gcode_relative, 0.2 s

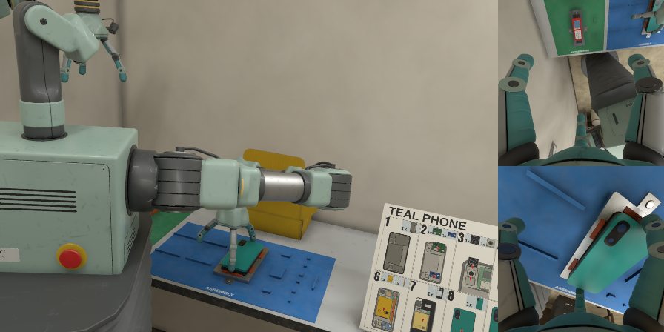R 399 -335 30, 2 5 -100, -41 -91 -6, 142, tips 0 -91 141, 83 45 139, -83 45 139. L 466 46 494, 0 0 -100, 0 -100 0, 142, tips 0 82 147, 71 -41 147, -71 -41 147. Base. Camera -669 -278 666, 94 -9 -33, -7 -100 7

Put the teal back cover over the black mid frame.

T1 G91 G1 X-0.7 Y0.1 Z-3.8 A-0.2 B-0.1 C0.3 S142.1
